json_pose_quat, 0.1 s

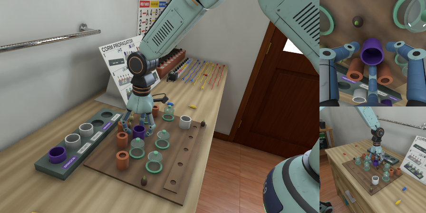R 514 -79 47, -1 0 -100, -20 98 0, 57, tips 0 -37 146, 31 18 146, -32 18 147. Base. Camera 279 454 481, 26 -83 -49, -93 -35 11
{"arm": {"position": [0.514, -0.079, 0.047], "rotation": [0.005, 0.101, -0.995, 0.002], "gripper": 0.057, "thumb": [0.000, -0.037, 0.146], "index": [0.031, 0.018, 0.146], "middle": [-0.032, 0.018, 0.147]}, "base": [0.000, 0.000, 0.000]}

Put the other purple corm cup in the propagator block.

{"arm": {"position": [0.514, -0.079, 0.043], "rotation": [0.004, 0.101, -0.995, 0.002], "thumb": [0.000, -0.036, 0.146], "index": [0.031, 0.019, 0.146]}}
